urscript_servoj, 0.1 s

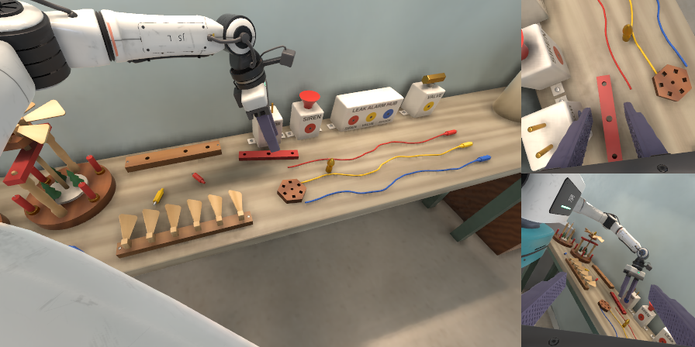R joints -6 51 34 108 -37 94 -85, 327 -279 264, 8 99 -7, 90 -4 43, 128. L joints 98 40 -105 78 -73 66 -30, 583 197 65, 13 -28 -95, -90 -44 1, 50. Torso joints 259. Base. Head 24 49. Camera 142 32 466, 60 27 -75, 41 -91 0
servoj([-0.1047, 0.8948, 0.5882, 1.8780, -0.6512, 1.6349, -1.4756]) # right
rq_move(0) # right
servoj([1.7079, 0.7062, -1.8333, 1.3573, -1.2667, 1.1521, -0.5308]) # left
rq_move(156) # left
set_torso([0.259])
set_base([0.000, 0.000, 0.0000])
set_head([0.4266, 0.8492])

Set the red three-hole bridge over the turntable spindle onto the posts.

servoj([1.7099, 0.7101, -1.8344, 1.3655, -1.2715, 1.1480, -0.5247]) # left
set_base([0.000, 0.000, -0.0002])
